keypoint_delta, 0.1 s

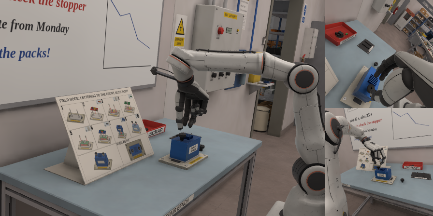R 123 351 1406, 0 100 0, 50 -1 87, 41, tips 22 35 177, 34 97 178, 9 98 177, -14 57 94, -31 55 85. Base. Camera 513, 2 21 98, 99 -10 0

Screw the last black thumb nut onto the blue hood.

R509496515505500492494499507t500499500i500500501m500500500r500500500l500500500 B500500500
